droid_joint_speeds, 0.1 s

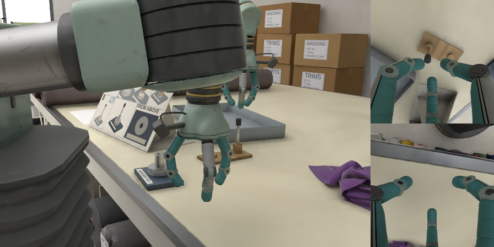R joints 100 10 -95 100 -113 103 139, 441 25 87, 0 0 -100, -13 99 0, 72, tips 0 -44 146, 38 22 147, -38 21 147. L joints 116 45 -118 62 -105 110 -118, 578 422 166, 0 -1 -100, -8 -100 1, 30, tips 0 24 146, 20 -11 146, -20 -12 146. Torso joints 260. Base. Camera 395 -569 339, 3 97 -23, 100 -2 1

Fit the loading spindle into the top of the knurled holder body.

[0.00, 0.00, 0.00, 0.00, 0.00, 0.00, 0.00, 0.49, 0.000, 0.000, 0.000, 0.000, 0.000, 0.000, 0.000, 0.000, 0.000, 0.00, 0.02, -0.01, 0.00, 0.00, 0.00, -0.01, 0.79, 0.000, 0.000, 0.000, 0.000, 0.000, 0.000, 0.000, 0.000, 0.000, 0.000, 0.000, 0.000, 0.00]
